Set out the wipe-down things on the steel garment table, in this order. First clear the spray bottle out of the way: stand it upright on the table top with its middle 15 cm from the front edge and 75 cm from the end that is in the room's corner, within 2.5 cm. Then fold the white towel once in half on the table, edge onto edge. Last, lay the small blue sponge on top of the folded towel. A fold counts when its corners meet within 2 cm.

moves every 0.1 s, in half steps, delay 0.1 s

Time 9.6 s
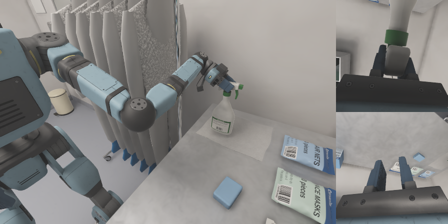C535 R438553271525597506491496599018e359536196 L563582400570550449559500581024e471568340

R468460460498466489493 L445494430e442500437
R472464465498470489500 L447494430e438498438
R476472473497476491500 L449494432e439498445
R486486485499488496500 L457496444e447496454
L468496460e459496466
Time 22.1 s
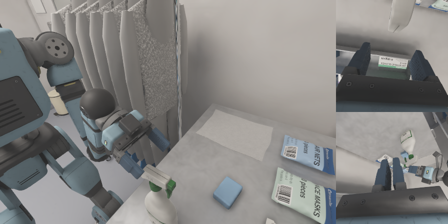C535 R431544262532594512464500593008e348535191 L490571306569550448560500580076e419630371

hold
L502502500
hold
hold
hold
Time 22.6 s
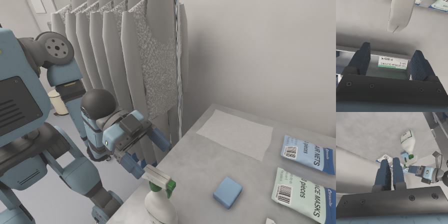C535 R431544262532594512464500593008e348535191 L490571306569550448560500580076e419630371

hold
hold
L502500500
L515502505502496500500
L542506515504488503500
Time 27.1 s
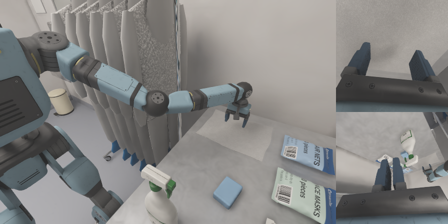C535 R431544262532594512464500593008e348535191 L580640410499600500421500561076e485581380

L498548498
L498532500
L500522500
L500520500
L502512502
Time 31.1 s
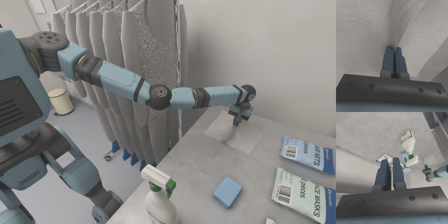C535 R431544262532594512464500593008e348535191 L582633411491599507421489561003e489574385

L495396505518500524500
L474402522519496522500
L451416538515492517500
L432438549514490513500e477530455
L423458559511488508500e472532450
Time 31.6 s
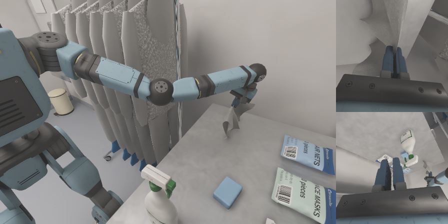C535 R431544262532594512464500593008e348535191 L573609419474594521422467553003e489572379

L416476562502484498500e474520441
L414490562496478489500e479500435
L412500562491474484500e483494446
L410508563491474484500e484506465
L412512564491474482500e485516481
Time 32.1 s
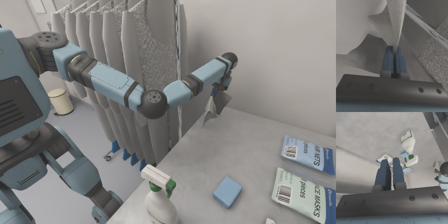C535 R431544262532594512464500593008e348535191 L549605436480597511410477537003e484574365

L416516562491474482500e488516490
L428534552491478484500
L444556541494484489500
L470578523497492495500
L490594508
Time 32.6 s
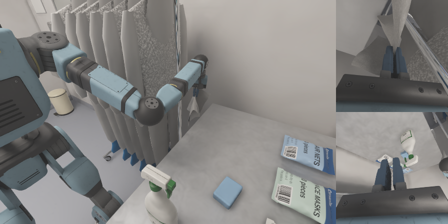C535 R430544262532594512464500593008e348535191 L533617448491600502403491522003e480580365

L502600500
L507592495
L521570483500506498500
L535546474500514498500
L545530465500518500500
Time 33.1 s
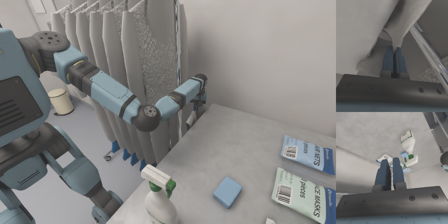C535 R431544262532594512464500593008e348535191 L537639445492600502404491527003e476588367

L551522462500520500500
L556520461499522496500e498508510
L556518461497526493500e498506510
L558516457495530491500e505498507
L561512454495532491500e509492508
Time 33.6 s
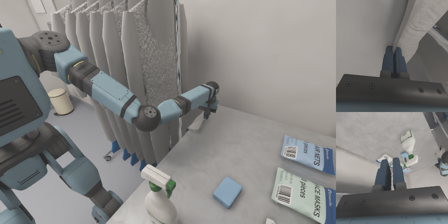C535 R431544262532594512464500593008e348535191 L550644435494600502411494546003e477589369

L563510452500524500500
L567506451508514510500
L569504451513506517500
L567500451515502521500
L556498459513500519500
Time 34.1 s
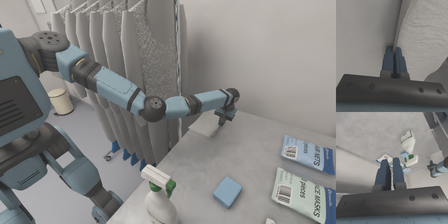C535 R431544262532594512464500593008e348535191 L569646421488599509421485559003e482585377

L540498470510500512500
L521498485505498505500
L507500497502498502500
L502500500500500500500
hold
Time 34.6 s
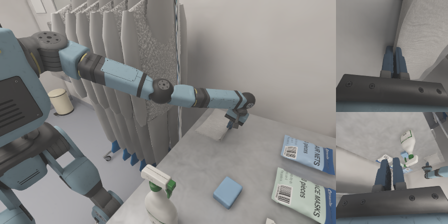C535 R431544262532594512464500593008e348535191 L576646416479597516423474558003e490575394

hold
L500500500
hold
hold
hold
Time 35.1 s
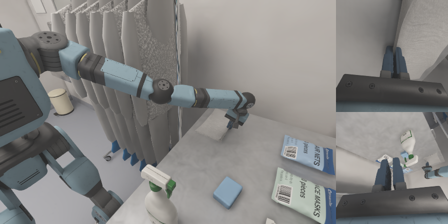C535 R431544262532594512464500593008e348535191 L576646416479597515423474558003e490575393

L500500500500500500519
hold
hold
hold
hold
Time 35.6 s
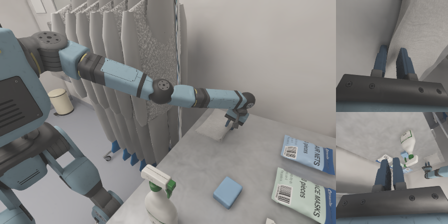C535 R431544262532594512464500593008e348535191 L576646416479597515423474558022e490575393

hold
L502496498500500500503
L512480490
L522466481498500500508
L520458479489500502500
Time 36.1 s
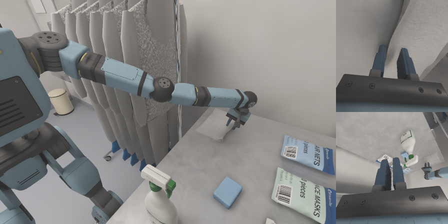C535 R431544262532594512464500593008e348535191 L579642414479597515423475558033e492571396

L513454482479502502510
L507456483469502503500
L503458482465502502511
L501458482465502502500
L496462475465504504508
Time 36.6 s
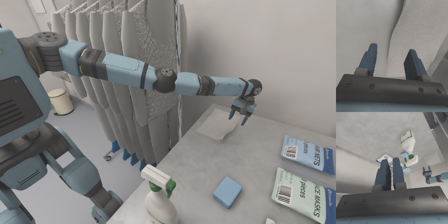C535 R431544262532594512464500593008e348535191 L581630408477597488424490564054e495564397

L491466470469504505500
L487470459473502505504
L477478433480502509500e497494445
L468486415486504512504e491498425
L462492402487504514500e482504418
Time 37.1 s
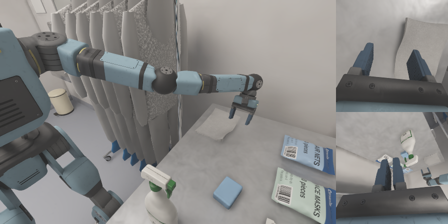C535 R431544262532594512464500593008e348535191 L576623393470590467426500568070e494562386

L459494399487502514504e480504419
L459496399488502512500e477502421
L459496399488504512504e478500431
L459496399487504514500e476500439
L461494398487504514505e477494443
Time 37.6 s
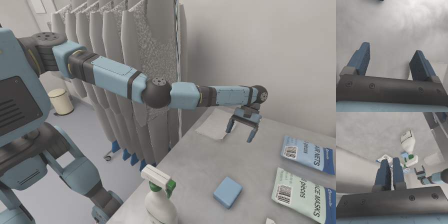C535 R431544262532594512464500593008e348535191 L564621365459581458428500570078e488563365

L461494400488504512500
L461494400488504512503
L460494404488502512500
L463494410488502512500
L470496428490502510500
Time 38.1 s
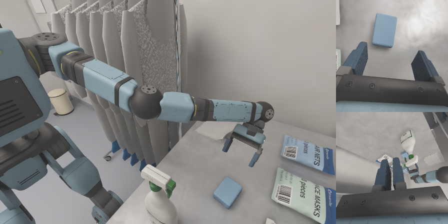C535 R431544262532594512464500593008e348535191 L553620338449570450430500572086e481562351

L480498450493502507500
L490500474
L499500494500500500503
hold
hold
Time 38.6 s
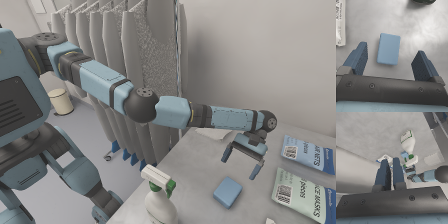C535 R431544262532594512464500593008e348535191 L551619331446567449431500572089e479562348

hold
hold
L493518495
L486538485
L479556478
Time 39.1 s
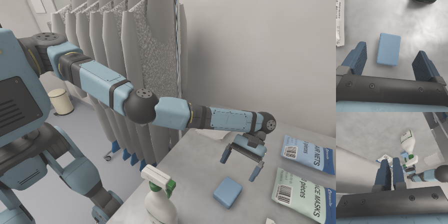C535 R431544262532594512464500593008e348535191 L549623330446567449431500572089e478564348

L478562476e488524498
L479558478
L485548483500500500497
L488542488
L491538492
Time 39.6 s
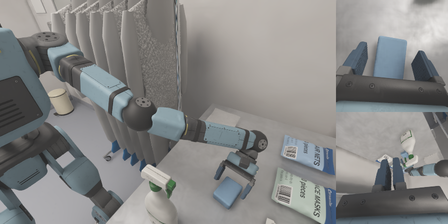C535 R431544262532594512464500593008e348535191 L544638325446567449431500573086e476571349

L493534493
L493530495
L496518497
hold
hold
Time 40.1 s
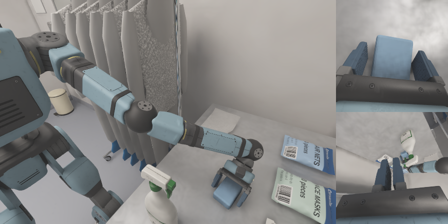C535 R431544262532594512464500593008e348535191 L543644323446567449431500572086e476574351

L500500500500500500460
hold
hold
hold
hold
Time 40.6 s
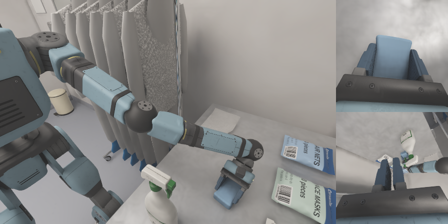C535 R431544262532594512464500593008e348535191 L543644323446567449431500572048e476574351

hold
hold
hold
hold
hold
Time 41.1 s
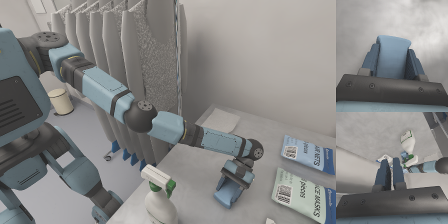C535 R431544262532594512464500593008e348535191 L543644323446567449431500572047e476574351

hold
hold
L502476502
L505450509
L508430524500498500500
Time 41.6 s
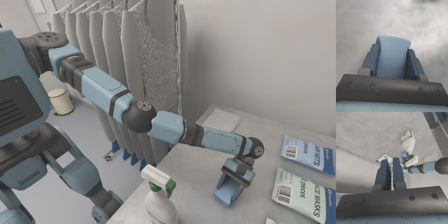C535 R431544262532594512464500593008e348535191 L544639324446567449431500572047e475571348

L510426544500494500500e497460471
L516446572500484500500
L516474592500476500500
L517494602500472500500e519488518
L517500602500474500500e530468528
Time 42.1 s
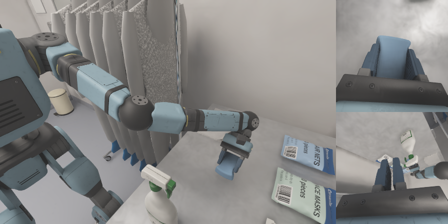C535 R431544262532594512464500593008e348535191 L547627345456567440420500559047e477565346

L517500602500474500500e540456537
L515502602500474500500e541464544
L516502604500476500500e531484546
L516502604502476500500e528498550
L516502604502474500500
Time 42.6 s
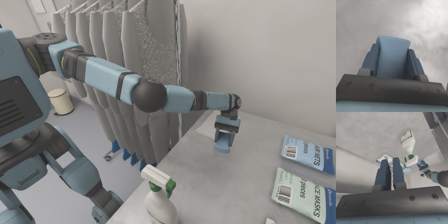C535 R431544262532594512464500593008e348535191 L551628371470567432409500540047e485558355

L517502602500474500500
L516502604500474500500
L516502604500474500500
L517502602500474500500e523500567
L516502596500476500500e521496567
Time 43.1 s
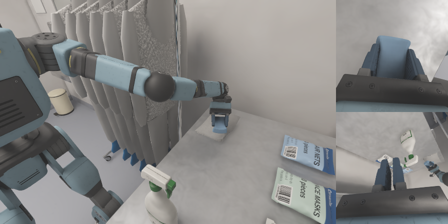C535 R431544262532594512464500593008e348535191 L556628402490567426401500514047e492559375

L513502577500482500500
L508502556500486500500
L503500529
L501500508502498500500
hold
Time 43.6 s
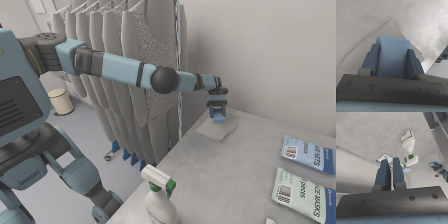C535 R431544262532594512464500593008e348535191 L558629415498567426400500503047e495559384

L500500498
hold
L500500500
hold
hold
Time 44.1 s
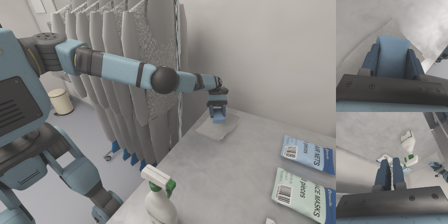C535 R431544262532594512464500593008e348535191 L558629415498567426400500503047e495559384

L503520509
L505542515
L509554520
L509554518
L504544513
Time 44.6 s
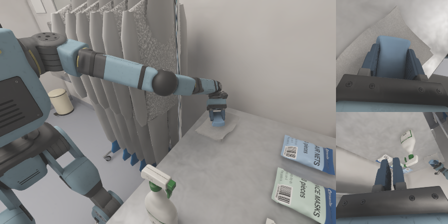C535 R431544262532594512464500593008e348535191 L560638419497567426400499503047e494564390

L501532504500500498537
L500516500
hold
hold
hold
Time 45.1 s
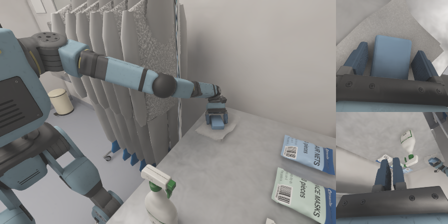C535 R431544262532594512464500593008e348535191 L560644420498567426400500503084e493569395

L500500500
hold
hold
hold
hold
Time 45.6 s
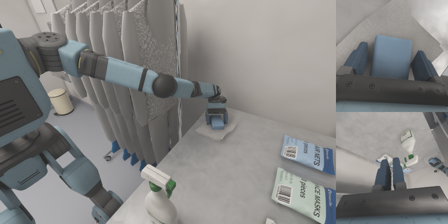C535 R431544262532594512464500593008e348535191 L560644420498567426400500503084e493569395

hold
hold
L500478502500500500504
L500454502500500500510
L500430500e511454473
